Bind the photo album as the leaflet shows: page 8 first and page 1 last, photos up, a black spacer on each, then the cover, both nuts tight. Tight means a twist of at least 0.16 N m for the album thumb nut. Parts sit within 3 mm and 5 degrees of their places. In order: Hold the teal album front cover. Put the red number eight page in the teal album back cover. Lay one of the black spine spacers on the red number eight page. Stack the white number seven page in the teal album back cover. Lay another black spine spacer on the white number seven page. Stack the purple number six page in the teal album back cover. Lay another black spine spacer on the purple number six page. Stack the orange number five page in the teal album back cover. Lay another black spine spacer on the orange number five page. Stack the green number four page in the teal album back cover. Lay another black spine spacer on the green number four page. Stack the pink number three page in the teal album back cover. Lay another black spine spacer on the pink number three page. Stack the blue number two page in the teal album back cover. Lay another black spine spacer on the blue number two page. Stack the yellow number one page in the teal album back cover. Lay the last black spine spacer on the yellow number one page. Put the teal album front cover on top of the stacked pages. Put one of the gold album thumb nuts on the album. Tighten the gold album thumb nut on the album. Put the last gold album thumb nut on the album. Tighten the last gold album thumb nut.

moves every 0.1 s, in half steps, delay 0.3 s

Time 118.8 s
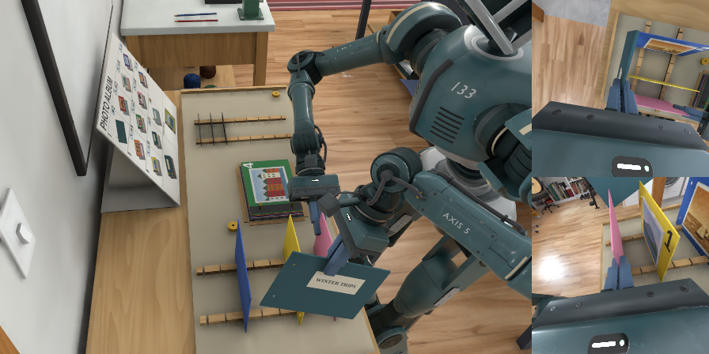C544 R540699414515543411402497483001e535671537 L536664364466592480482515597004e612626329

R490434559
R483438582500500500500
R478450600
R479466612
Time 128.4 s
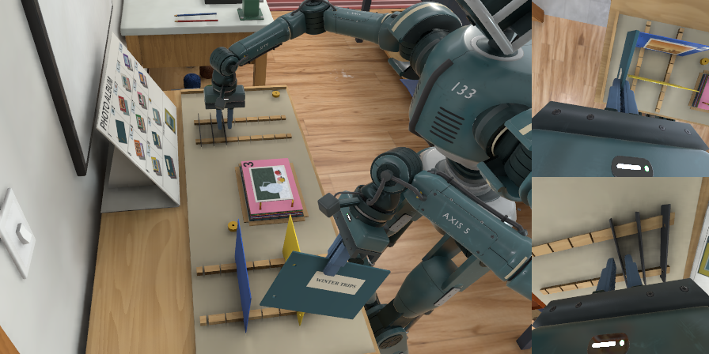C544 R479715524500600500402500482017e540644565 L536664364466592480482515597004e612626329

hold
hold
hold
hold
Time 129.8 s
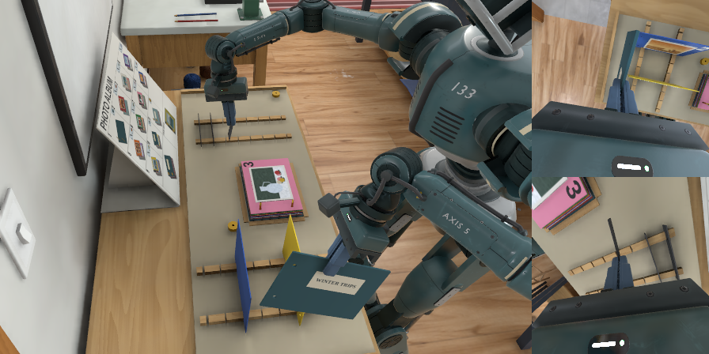C544 R487702509518597482403521511001e537643562 L536664364466592480482515597004e612626329

R543494419476548466500
R541496421476546466500
R541496421476546466500
R543494419476548466500
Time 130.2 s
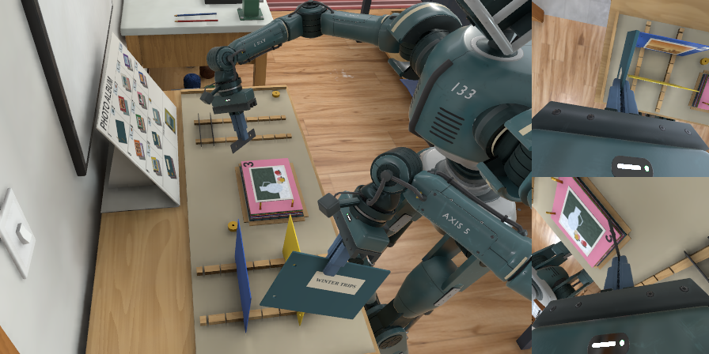C544 R496701491531584456421548538001e537647561 L536664364466592480482515597004e612626329

R545494419476548466500
R543494421476548466500
R541494421476548468500
R539496423478544471500e515518508
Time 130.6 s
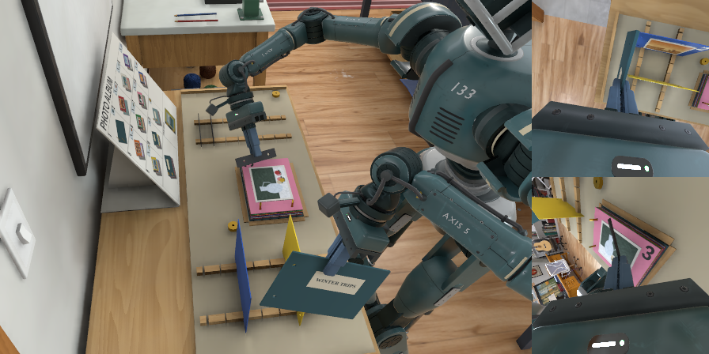C544 R506700473530567432453573550001e541652563 L536664364466592480482515597004e612626329

R531504434483532477500
R522514444488522486500
R516520456
R508518471
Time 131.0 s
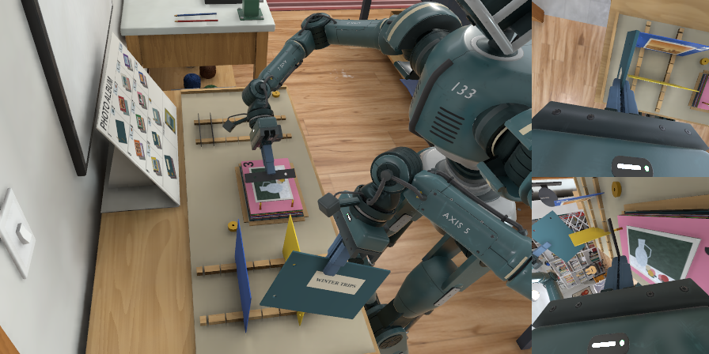C544 R514700457518549415486587547001e543657564 L536664364466592480482515597004e612626329

R502510486500500500500
R501504496
hold
hold
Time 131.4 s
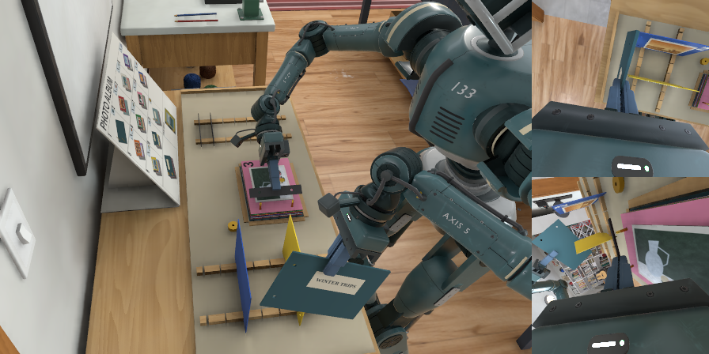C544 R516703449515546413491589545001e542660561 L536664364466592480482515597004e612626329

hold
R500500500
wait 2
R501502492
R502504482
R505506478
R505508480
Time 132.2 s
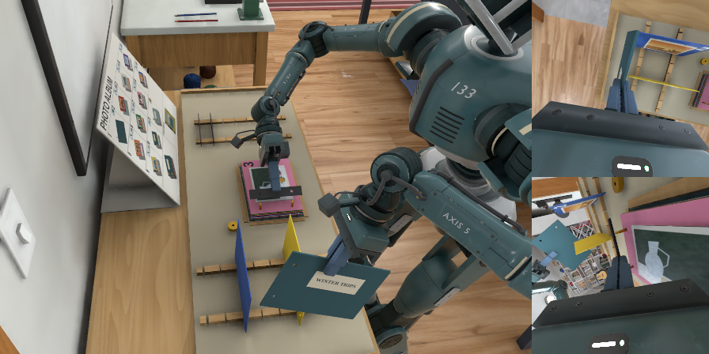C544 R516703449515546413491589545001e542660560 L536664364466592480482515597004e612626329

R502512488
R501516496
R500516500
R500512500
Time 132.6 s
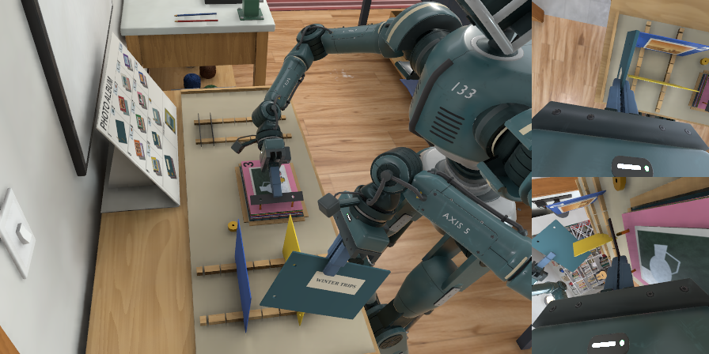C544 R517705445516546413491589545001e540662557 L536664364466592480482515597004e612626329

R500508500
R500506500
hold
hold
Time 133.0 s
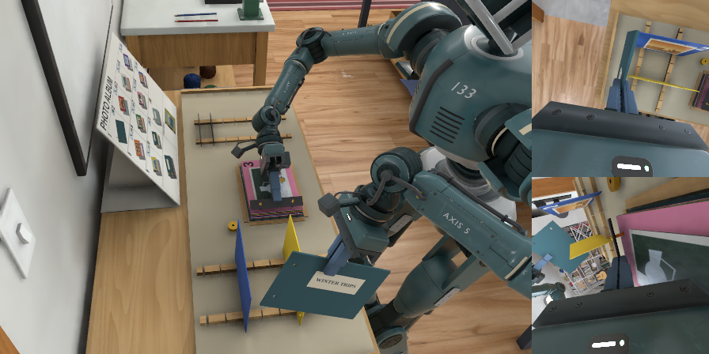C544 R517708445515546413491589545001e541663557 L536664364466592480482515597004e612626329

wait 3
R500502500502500500500
R500502500504500501500
R500502500
R502502500502500500510
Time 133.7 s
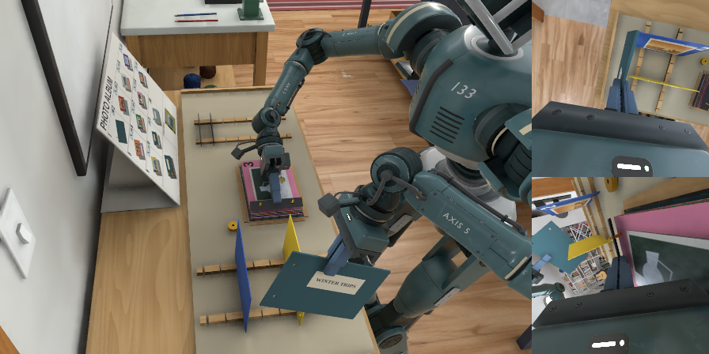C544 R516709445515546413491589546001e541663556 L536664364466592480482515597004e612626329

R502502500502500500507
R500500502
R497496510
R496488518500500500509
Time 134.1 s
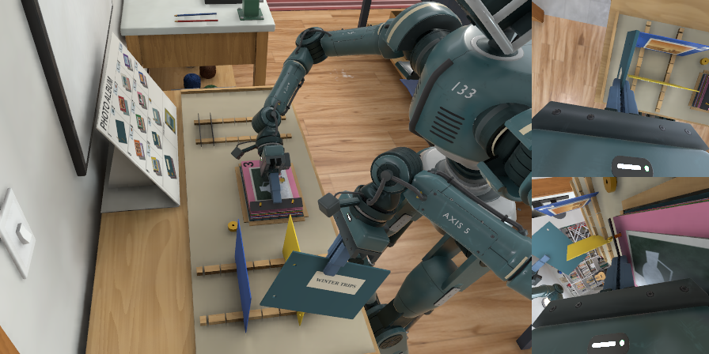C544 R517709445515548414491588547010e540663556 L536664364466592480482515597004e612626329

R491470521499498506500
R487456518498494512500
R483456504495488522500
R476462487491482533500
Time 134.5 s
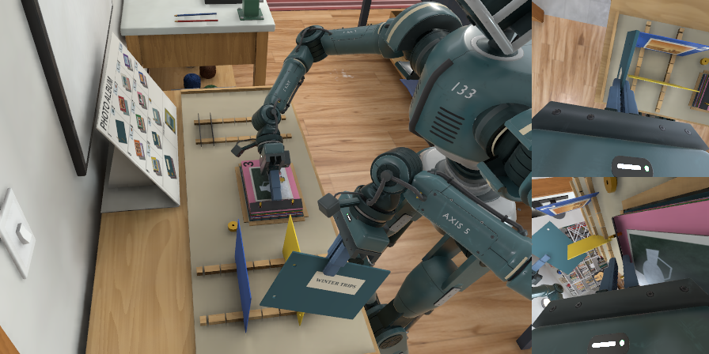C544 R516707447515548414490588547013e541661559 L536664364466592480482515597004e612626329

R472474472490476545500
R469484463489474551500
R469488459488472555500
R469488459488472555500
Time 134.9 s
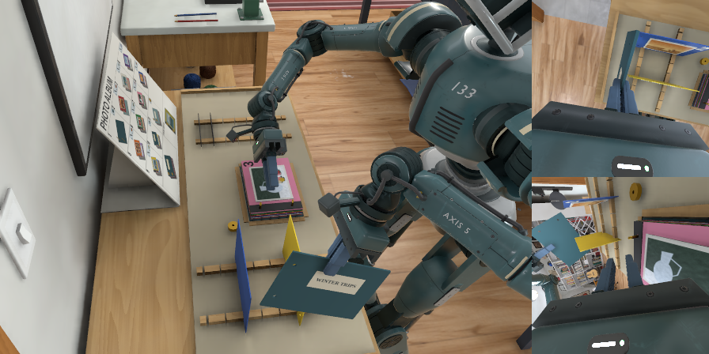C544 R512698447515548413467585541019e539660557 L536664364466592480482515597004e612626329

R467488461488474555500
R467488459488474555500
R469490461489472553500
R467488461488472555500
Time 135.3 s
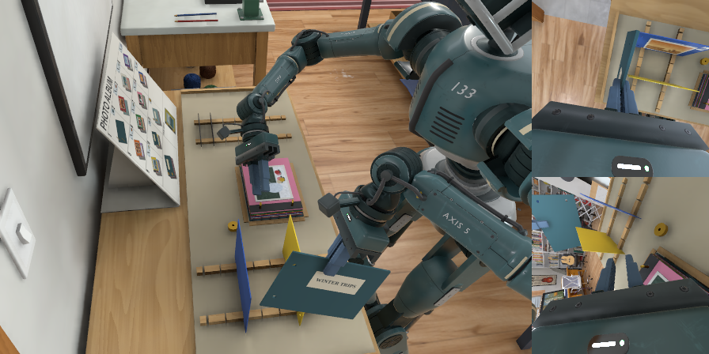C544 R504695438514546412428565523019e535663548 L536664364466592480482515597004e612626329

R469488461488472555500
R469488459489474553500
R476494456490478545500
R484502453493482535500
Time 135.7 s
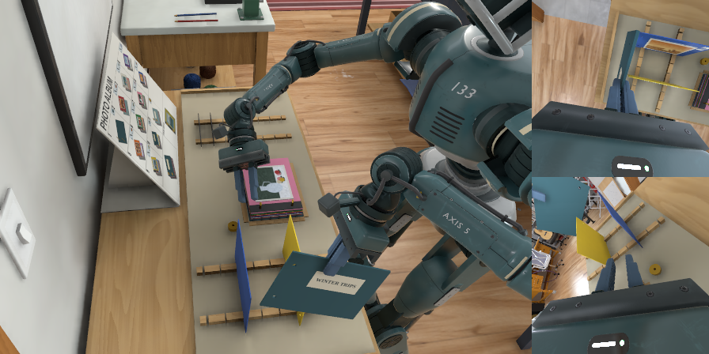C544 R497692429514544411405531501019e532666537 L536664364466592480482515597004e612626329

R492508455497488522500
R499512464499496510500
R501510480
R501504494
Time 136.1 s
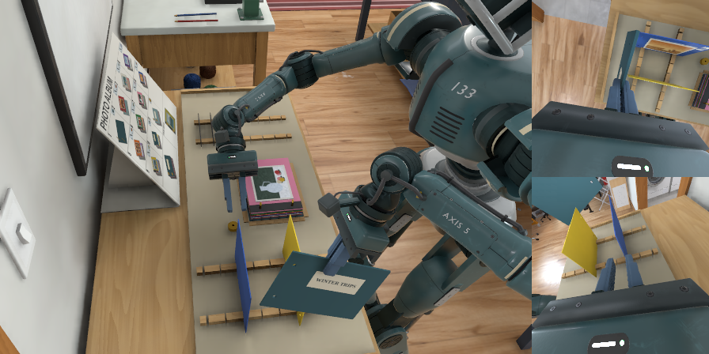C544 R493692419515543411401500483019e530668525 L536664364466592480482515597004e612626329

hold
hold
hold
R504506488
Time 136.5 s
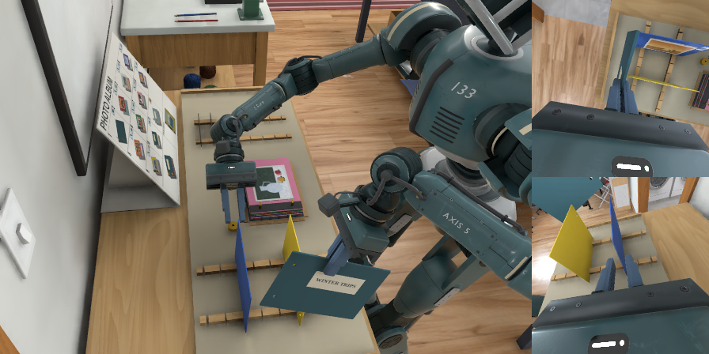C544 R493693415514543411402497483019e530668523 L536664364466592480482515597004e612626329

R506514475
R507520465
R507520463
R506514473
R502508486
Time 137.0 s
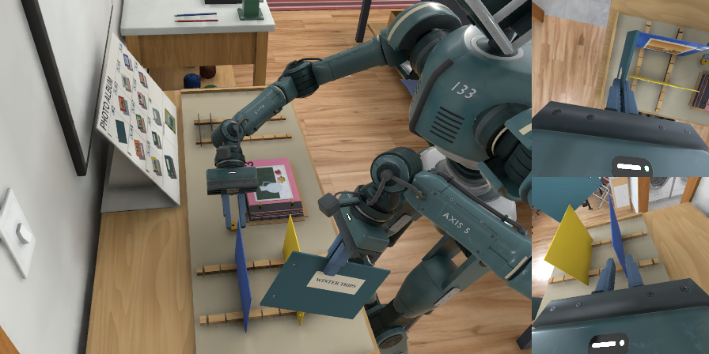C544 R493696411514543411402498483019e531669519 L536664364466592480482515597004e612626329

hold
hold
R500500500500500500480
hold
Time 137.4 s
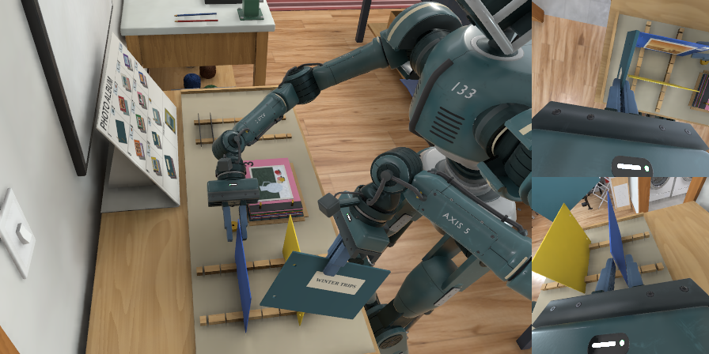C544 R494698407514543411402498483019e531670515 L536664364466592480482515597004e612626329

hold
hold
hold
hold
hold
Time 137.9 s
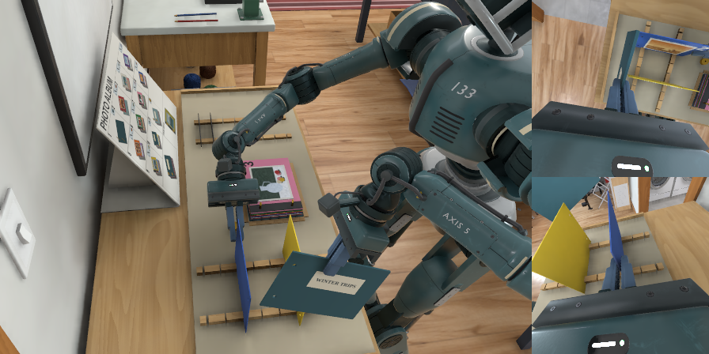C544 R494698407514543411402498483002e531670515 L536664364466592480482515597004e612626329

hold
R499482504
R498464512
R493444533
R488434559e486468557
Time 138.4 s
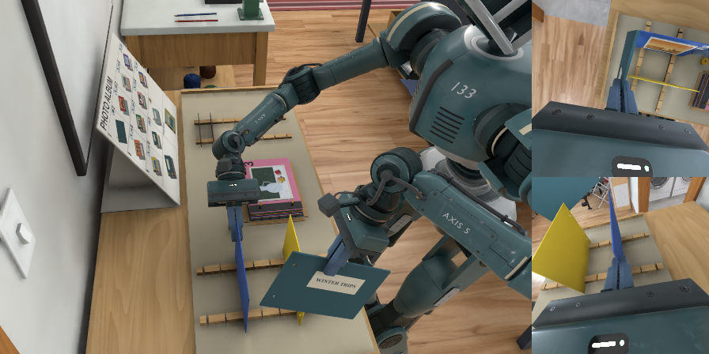C544 R494697407514543411401498483001e531669515 L536664364466592480482515597004e612626329

R484436585498498498500e494468574
R482450601
R479466610
R478482618
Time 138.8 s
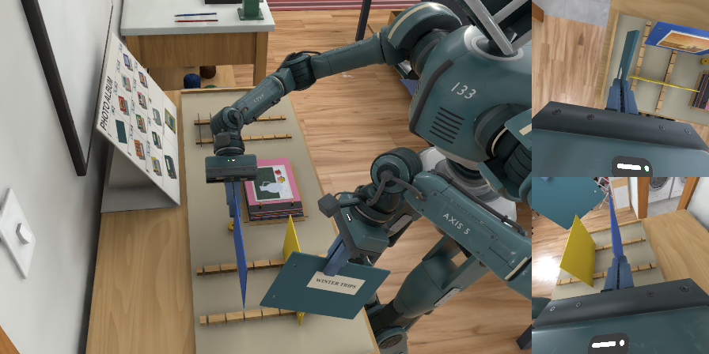C544 R492684419515543411402498483001e529663527 L536664364466592480482515597004e612626329

R480494618501500496500
R485502611503502490500
R497506594507502479500
R512508576509504467500
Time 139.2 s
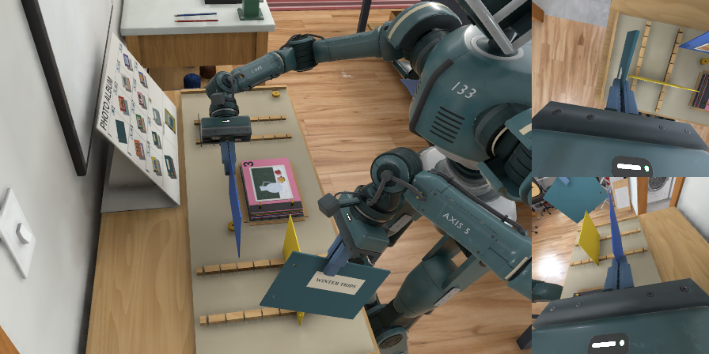C544 R488679444515543411402499483001e533661545 L536664364466592480482515597004e612626329

R524512558514506454500
R532514547518508444500
R533514541518508442500
R533516541518508442500
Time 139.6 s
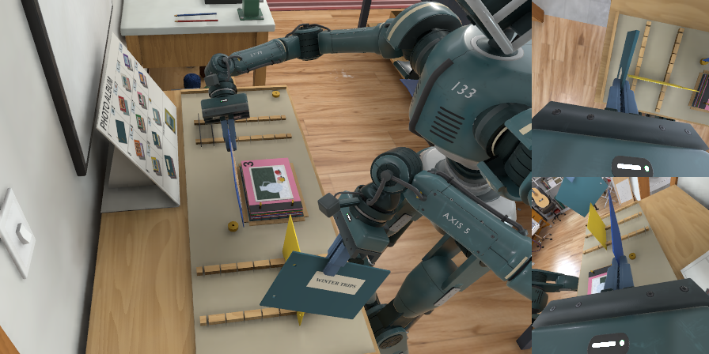C544 R490680462523545414404524487001e537658554 L536664364466592480482515597004e612626329

R529514538518508442500
R529514538518508440500
R527516538518508440500
R525516538518508442500
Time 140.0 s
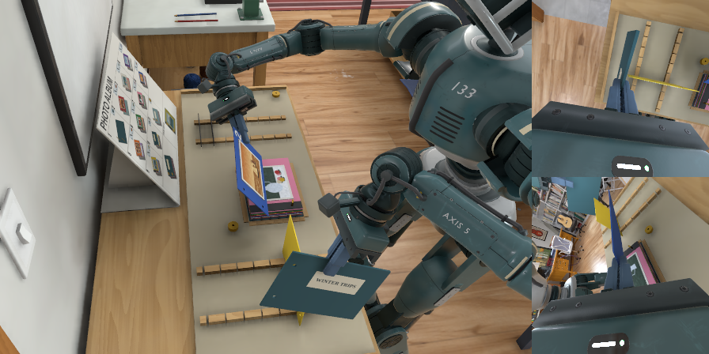C544 R497683471537543418424565499001e538657557 L536664364466592480482515597004e612626329

R523516535518506442500
R521518535518506444500
R518522531517506448500
R515522526514506457500e502504502
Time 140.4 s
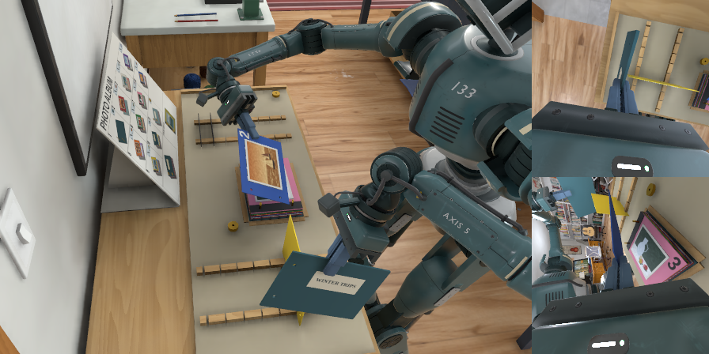C544 R503687479550534420460591513001e539658559 L536664364466592480482515597004e612626329

R510524515508504473500e500504500
R505522509504502486500
R502514502
R500506500
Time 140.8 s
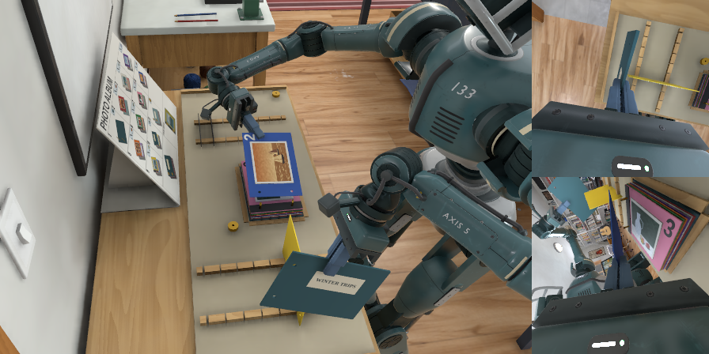C544 R506692485556524421492597524001e540659559 L536664364466592480482515597004e612626329

hold
hold
hold
hold
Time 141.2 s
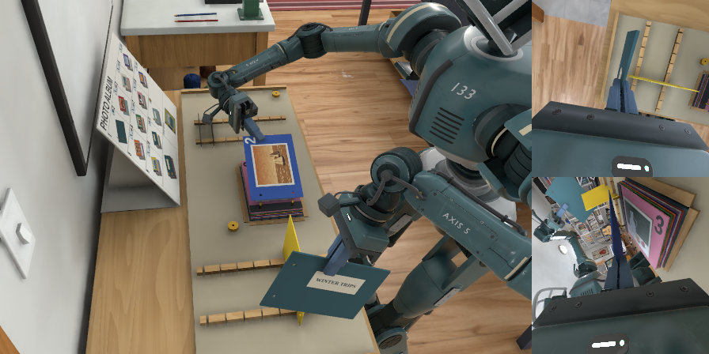C544 R506694485557524421494597525001e540660558 L536664364466592480482515597004e612626329

hold
R499500492
R498500484
R499504480500498498500
R498508482
R499512490
R500516498
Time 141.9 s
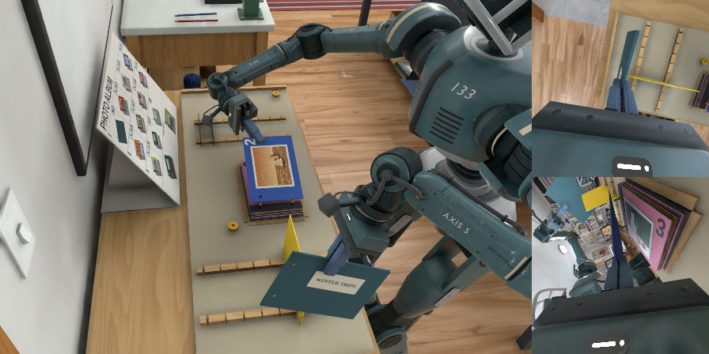C544 R506694483557524421494597524001e539661556 L536664364466592480482515597004e612626329

R500514500
R500510500
R500506500
hold
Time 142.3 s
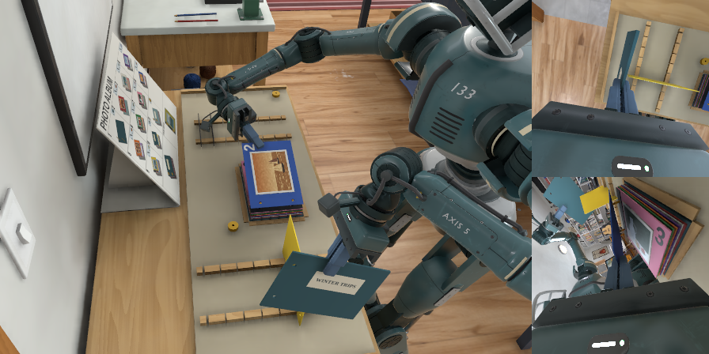C544 R506697481557523422494597525001e538662554 L536664364466592480482515597004e612626329

hold
hold
hold
R500506500498500500500
R500514502494500499500
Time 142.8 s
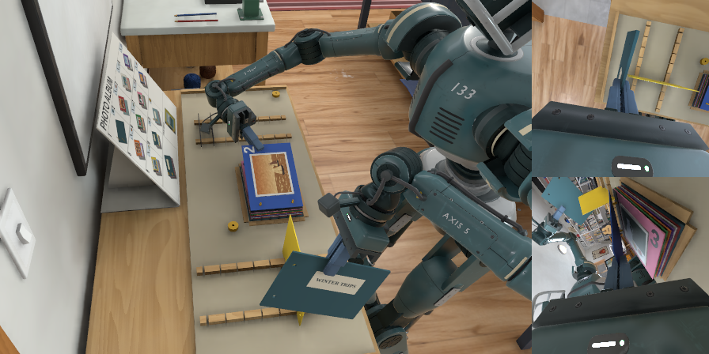C544 R506698481558523422494597525001e538663554 L536664364466592480482515597004e612626329

R500518502492500499500
R500516502494500499500
R500508502496500499500
R500502500498500500540
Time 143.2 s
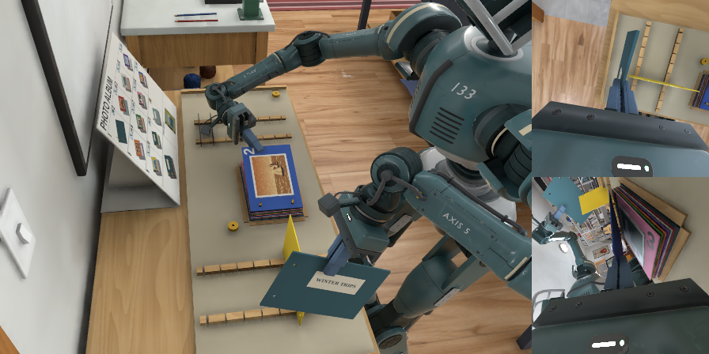C544 R506701481558520421495598521001e538664553 L536664364466592480482515597004e612626329

R500500500500500500540
R500500500500500500540
R500500500500500500534
hold
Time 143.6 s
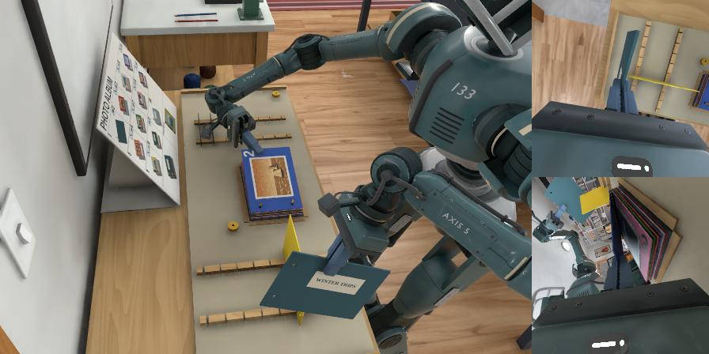C544 R506702481558519421495598520011e538665552 L536664364466592480482515597004e612626329

hold
hold
hold
R500500502
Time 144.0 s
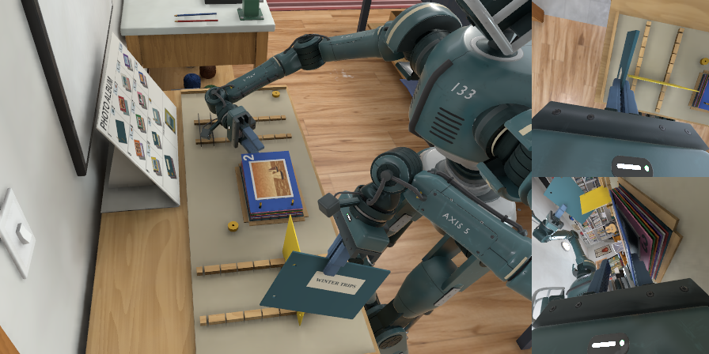C544 R506702481558519421495598520045e538665552 L536664364466592480482515597004e612626329

R498498514
R496492526500500500473
R493480535
R490468543502498502500
R486462543505492511500
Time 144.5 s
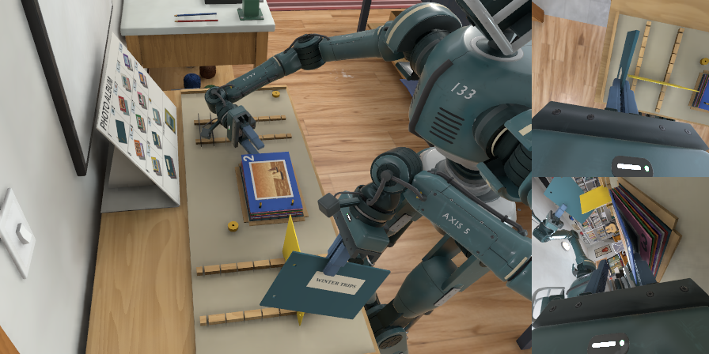C544 R505701483558519421495598520045e539665553 L536664364466592480482515597004e612626329

R483464536505486519500
R477482535510478530500
R471500536515470540500
R467510536516466545500
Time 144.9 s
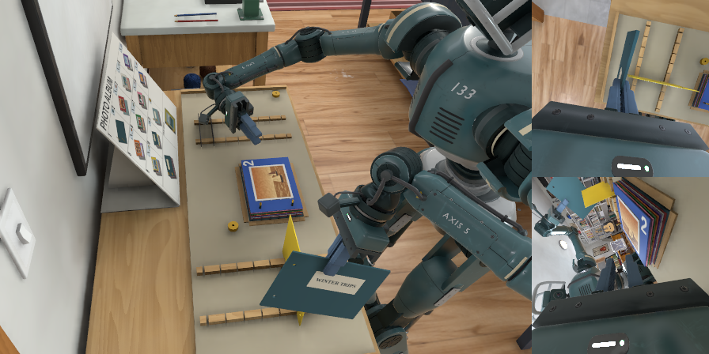C544 R503694492560524423489597521018e538659556 L536664364466592480482515597004e612626329

R465516536516466547500
R462518539518466549500
R460516539517464551500
R458516539518464549500
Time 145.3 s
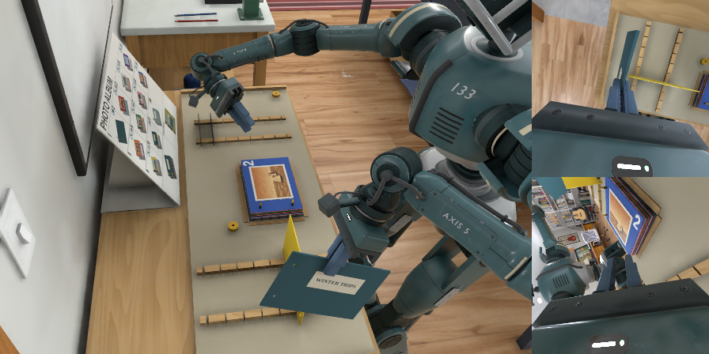C544 R496694500564550441455586525018e532653550 L536664364466592480482515597004e612626329

R456516538518464549500
R457514536518466549500
R454514538518466549500
R455512536516466549500
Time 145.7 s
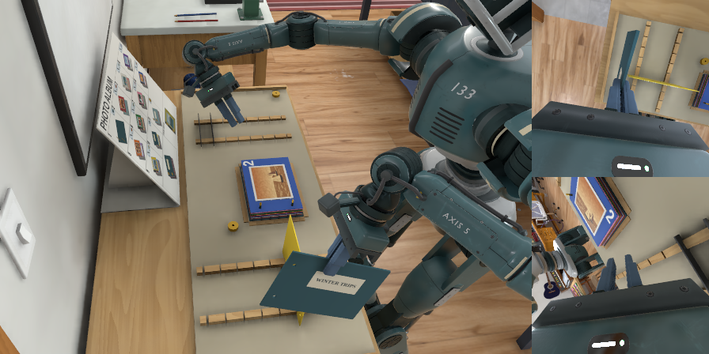C544 R487698509552579466421559518018e530646549 L536664364466592480482515597004e612626329

R455512536516466549500
R455514532516468545500
R462518527513472538500
R473526519508480527500
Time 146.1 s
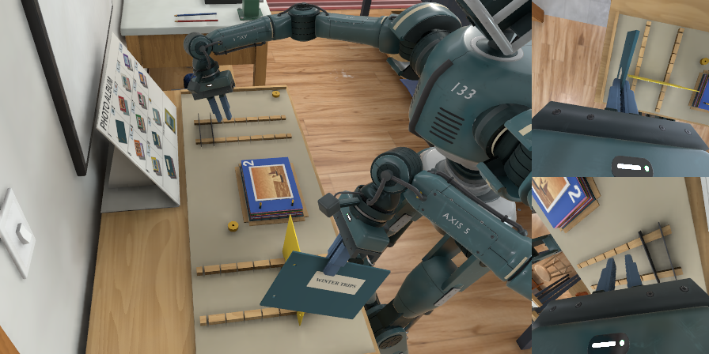C544 R477701517524596488403524499018e532643555 L536664364466592480482515597004e612626329

R486532510504490515500
R495522503
R500510500
R500502500502500500500
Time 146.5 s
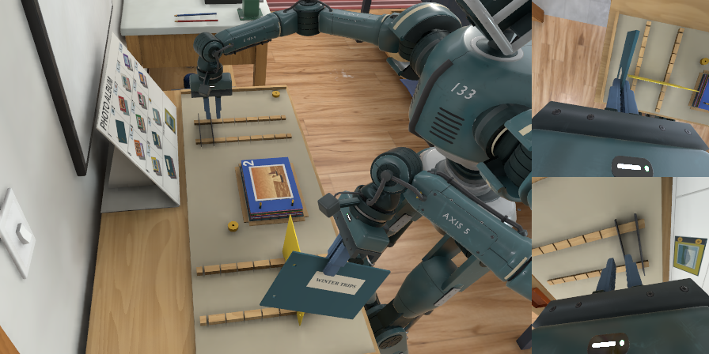C544 R470706523501600499402501482018e535644558 L536664364466592480482515597004e612626329

hold
hold
hold
R500510500
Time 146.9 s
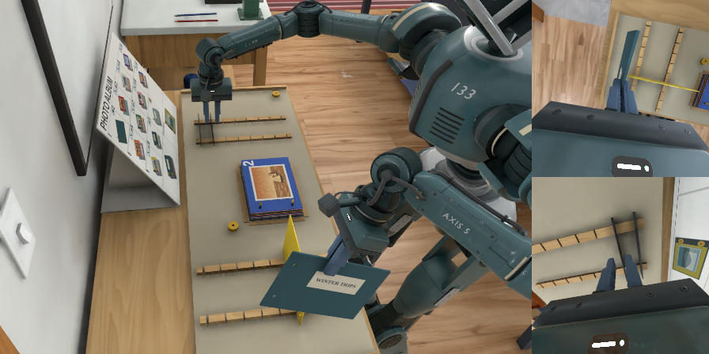C544 R470708523500600500402500482018e535644558 L536664364466592480482515597004e612626329

R500522500
R500528500
R500528500
R500516500e498498498
R500506500
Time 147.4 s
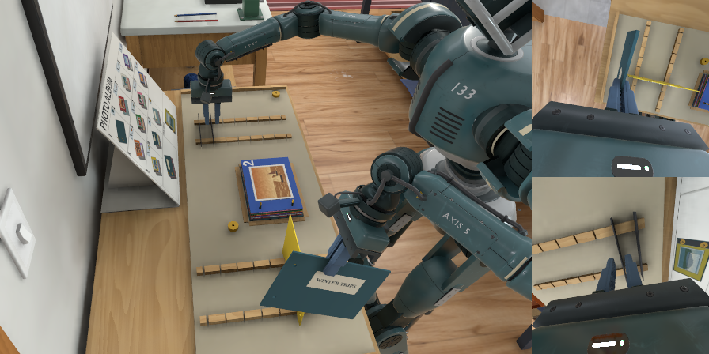C544 R470711523500600500402500482018e535646558 L536664364466592480482515597004e612626329

R500500500
hold
hold
R500500502500500500482
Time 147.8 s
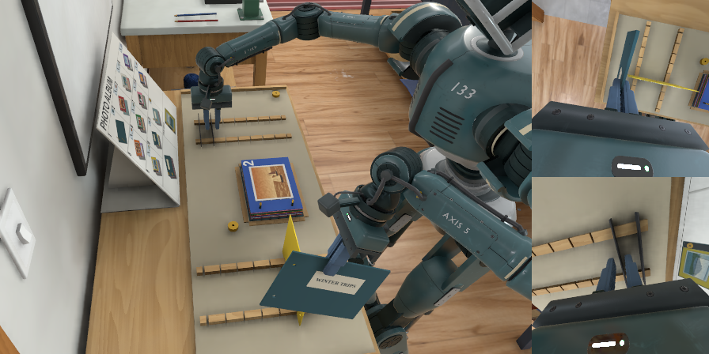C544 R470714523500600500402500482018e534645557 L536664364466592480482515597004e612626329

hold
R500500500
hold
hold
hold
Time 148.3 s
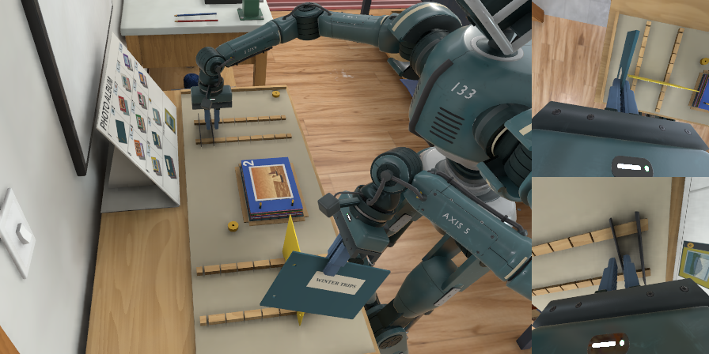C544 R470714523500600500402500482004e535645557 L536664364466592480482515597004e612626329

R502480500
R502460498498500498500
R510450485495508493500
R520450470492518487500
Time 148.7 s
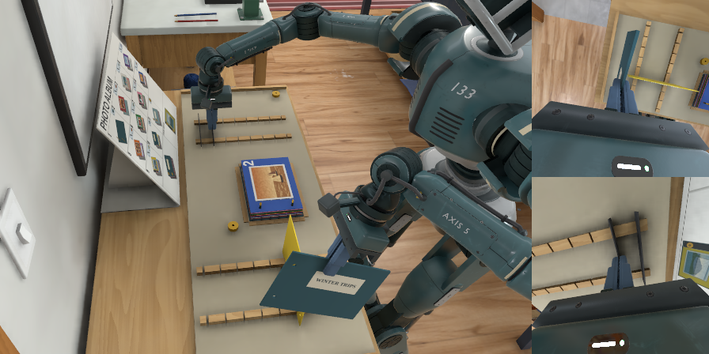C544 R470714523500600500402500482001e535645558 L536664364466592480482515597004e612626329

R533466450487530478500
R546484432480540471500
R553494424476546468500
R553494422476546466500
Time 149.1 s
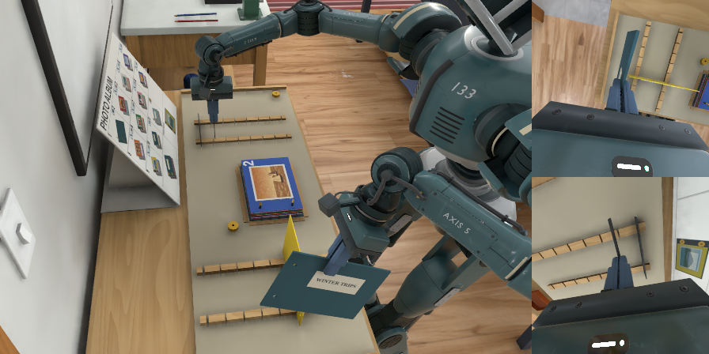C544 R473704518506600495401506491001e534642557 L536664364466592480482515597004e612626329

R553496420477548465500
R553496420476548466500
R553496422476548466500
R555494425476548466500
